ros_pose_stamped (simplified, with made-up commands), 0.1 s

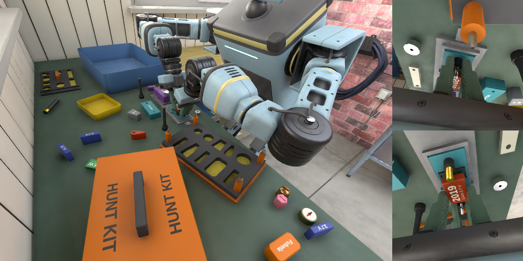R 412 -44 47, 0 35 -94, -100 1 1, 28. L 413 0 38, 0 -39 -92, 100 -1 0, 12. Base. Camera 728 497 419, -48 -62 -62, -83 56 7
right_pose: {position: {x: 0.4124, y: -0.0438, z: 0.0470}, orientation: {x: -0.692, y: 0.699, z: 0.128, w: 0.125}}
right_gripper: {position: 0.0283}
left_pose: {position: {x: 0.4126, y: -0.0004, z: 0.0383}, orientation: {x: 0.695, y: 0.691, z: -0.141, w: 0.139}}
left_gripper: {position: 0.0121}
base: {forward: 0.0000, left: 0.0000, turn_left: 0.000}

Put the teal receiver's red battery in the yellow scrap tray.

right_pose: {position: {x: 0.4124, y: -0.0437, z: 0.0553}, orientation: {x: -0.692, y: 0.699, z: 0.128, w: 0.125}}
right_gripper: {position: 0.0004}
left_pose: {position: {x: 0.4126, y: 0.0004, z: 0.0346}, orientation: {x: 0.696, y: 0.692, z: -0.138, w: 0.136}}
left_gripper: {position: 0.0000}
